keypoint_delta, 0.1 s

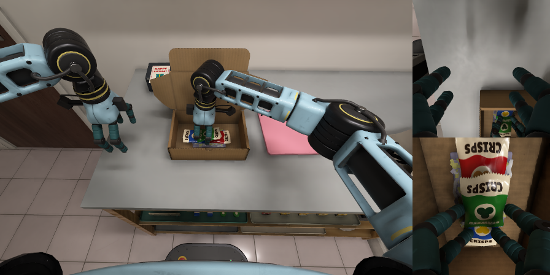R -14 497 373, -9 100 0, -1 -1 -100, 49, tips 19 -28 133, 19 37 133, -19 21 132, -19 -19 131. L -228 391 290, 1 100 0, 1 0 100, 78, tips 19 48 131, 19 -47 131, -19 -47 131, -19 47 131. Base. Head 1 55. Camera 1341, 0 82 58, 100 0 0

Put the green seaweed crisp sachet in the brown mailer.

R501501501501499485501500515t500503500i500495500m500499500r500500500 L501500500499500505499500496t500500500i500500500m500500500r500500500 B500500500
